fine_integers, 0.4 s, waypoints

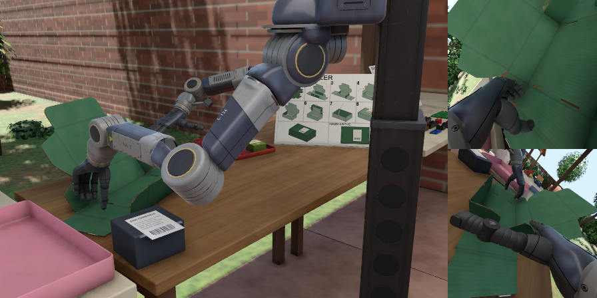R 594 -206 847, 7 17 -98, 39 90 19, 96, tips 123 4 33, 26 143 98, 4 153 102, -17 142 101, -38 122 87. L 603 189 818, 5 8 -100, -84 55 0, 61, tips 15 -9 124, 21 -85 125, 4 -84 125, -13 -85 122, -27 -88 109. Base. Camera -80 1062 1255, 34 -90 -28, -94 -34 -3
59374,-20599,84699,6335,30313,2879,9600,12268,386,3325,2622,14268,9834,415,15348,10176,-1698,14228,10056,-3755,12200,8653,60294,18933,81811,-14593,26901,655,6085,1502,-860,12411,2114,-8477,12510,367,-8414,12505,-1254,-8539,12203,-2731,-8766,10940,0,0,0

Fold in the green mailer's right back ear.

59373,-19528,84480,6459,30287,2880,9600,12320,356,3325,2622,14322,9795,413,15388,10146,-1677,14194,10077,-3769,12250,8606,60681,19424,78822,-14378,26892,750,6059,1559,-872,12415,2066,-8441,12488,374,-8397,12515,-1251,-8556,12204,-2729,-8762,10941,-8,-3,-3
